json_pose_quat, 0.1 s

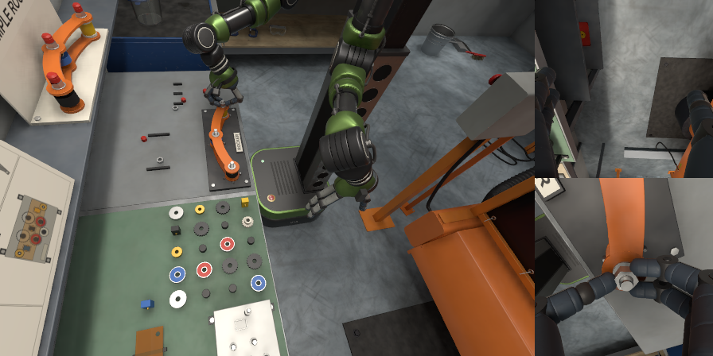R 407 70 65, 5 -2 -100, 95 -32 5, 10, tips 0 -15 128, 12 14 130, -12 12 130. L 161 541 130, 3 8 -100, -100 7 -2, 126, tips 0 75 145, 12 -74 147, -12 -74 147. Base. Camera 465 762 702, -21 -50 -84, -97 20 12
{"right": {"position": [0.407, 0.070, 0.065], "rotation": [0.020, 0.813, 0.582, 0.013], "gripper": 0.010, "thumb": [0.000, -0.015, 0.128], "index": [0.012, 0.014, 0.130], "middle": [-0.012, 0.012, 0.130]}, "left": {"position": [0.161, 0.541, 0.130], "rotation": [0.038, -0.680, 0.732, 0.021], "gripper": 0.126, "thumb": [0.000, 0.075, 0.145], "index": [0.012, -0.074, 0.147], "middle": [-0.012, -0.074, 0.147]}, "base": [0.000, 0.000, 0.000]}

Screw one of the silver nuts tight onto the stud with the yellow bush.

{"right": {"position": [0.407, 0.071, 0.065], "rotation": [0.023, 0.934, 0.356, 0.007], "gripper": 0.000, "thumb": [0.000, -0.006, 0.123], "index": [0.012, 0.005, 0.126], "middle": [-0.012, 0.005, 0.126]}, "left": {"position": [0.161, 0.540, 0.130], "rotation": [0.039, -0.680, 0.732, 0.022]}}
